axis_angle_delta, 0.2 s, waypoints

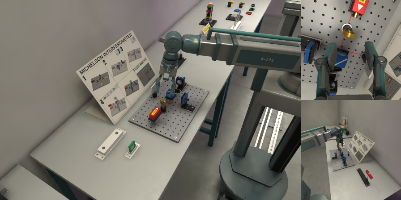R 314 -502 139, 20 -7 -98, 37 -92 14, 50. Base. Camera 988 -131 800, -61 -41 -68, -51 86 -6

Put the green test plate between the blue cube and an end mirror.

position: 12.5 0.1 -0.5; rotation: -0.34 0.26 0.90 34.0; gripper: 5.3
base: -0.1 0.0 0.0
